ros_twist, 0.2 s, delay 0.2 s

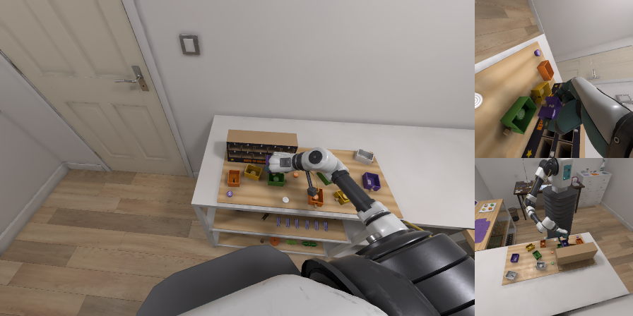R 441 -313 107, 51 -12 -85, 31 95 5, 30, tips 15 15 124, 15 76 125, 6 45 63, -10 43 56, -22 41 51. Base. Camera 62 -30 745, 59 -19 -78, -31 -95 0

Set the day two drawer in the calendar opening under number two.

twist: {linear: {x: 0.105, y: 0.148, z: 0.031}, angular: {x: -0.10, y: -0.01, z: -0.19}}
gripper: {position: 0.015}
thumb: {thumb_x: 0.000, thumb_y: 0.000, thumb_z: 0.000}
index: {index_x: 0.000, index_y: 0.000, index_z: 0.000}
middle: {middle_x: 0.000, middle_y: 0.000, middle_z: 0.000}
ring: {ring_x: 0.000, ring_y: 0.000, ring_z: 0.000}
little: {little_x: 0.000, little_y: 0.000, little_z: 0.000}
cmd_vel: {linear: {x: 0.000, y: 0.000}, angular: {z: 0.00}}
